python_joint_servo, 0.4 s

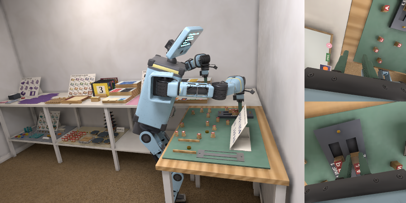R joints 103 1 -87 63 -104 95 70, 553 -2 61, 0 -14 -99, -14 -98 13, 19. L joints 113 64 -72 135 -76 102 -115, 337 260 212, 0 -1 -100, -14 -99 1, 36. Torso joints 446. Base. Camera 218 -1517 633, -19 94 -29, 98 16 -11
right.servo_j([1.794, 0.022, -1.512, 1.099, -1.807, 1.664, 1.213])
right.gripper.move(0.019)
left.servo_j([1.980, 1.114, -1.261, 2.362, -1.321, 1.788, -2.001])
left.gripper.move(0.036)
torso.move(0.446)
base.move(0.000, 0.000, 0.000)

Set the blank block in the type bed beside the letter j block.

right.servo_j([1.769, 0.050, -1.500, 1.132, -1.812, 1.617, 1.218])
right.gripper.move(0.000)
left.servo_j([1.980, 1.113, -1.262, 2.361, -1.321, 1.788, -2.001])
